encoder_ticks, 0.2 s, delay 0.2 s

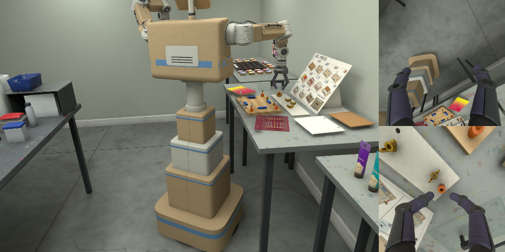R joints 91 31 -118 56 -66 16 45, 481 -384 883, 0 0 -100, 30 95 0, 32, tips 0 -24 146, 0 24 147. L joints 144 42 -143 90 -79 36 -63, 392 428 1130, 0 0 -100, 99 -12 0, 126, tips 0 75 146, 0 -74 147. Torso joints 556. Base. Camera -1356 -729 1412, 80 46 -40, 47 -88 -6
3083,2405,702,2684,1299,2226,2565,32,0,-24,146,0,24,147,3684,2526,422,3072,1151,2463,1331,126,0,75,146,0,-74,147,556,0,0,2048

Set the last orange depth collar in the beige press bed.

3039,2392,702,2653,1331,2219,2564,32,0,-24,146,0,24,146,3684,2526,422,3072,1151,2463,1331,126,0,75,146,0,-74,147,556,0,0,2048
